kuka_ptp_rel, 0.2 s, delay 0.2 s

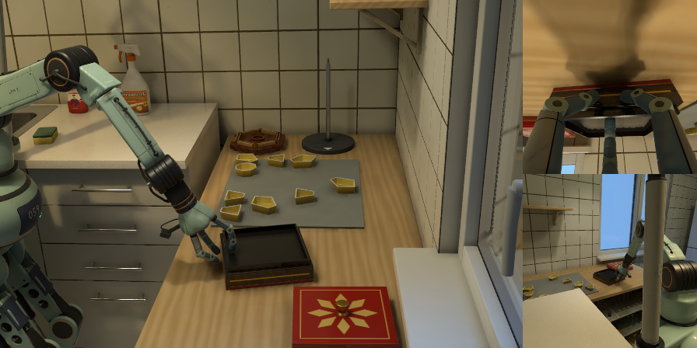R joints 21 55 78 48 22 -129, 657 -202 49, 47 7 -88, 33 91 25, 41, tips 0 -27 147, 23 13 147, -27 16 147. Torso joints 294. Base. Camera 949 -1662 876, -11 92 -38, 99 10 -4

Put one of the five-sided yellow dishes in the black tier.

PTP_REL {A1 0.01, A2 -0.36, A3 0.16, A4 -0.33, A5 0.13, A6 0.35}
GRIP(38.5)
